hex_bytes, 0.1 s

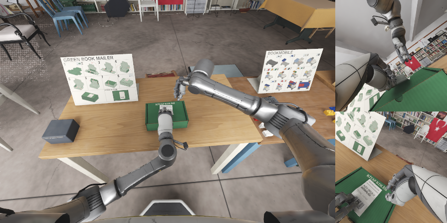R 57 526 536, -20 96 -20, -30 13 94, 10, tips 16 37 134, 25 64 135, 7 64 135, -11 65 132. L -7 566 447, -8 57 82, 6 82 -57, 0, tips 17 -44 134, 25 -55 136, 6 -58 135, -11 -53 130. Base. Head 0 50. Camera 677, 0 77 64, 100 0 0

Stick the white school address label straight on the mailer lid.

800800800800800800E7380080080080080080080080080080080080080283B816800800800FFF800800800800800800800800800800800800800800800800800
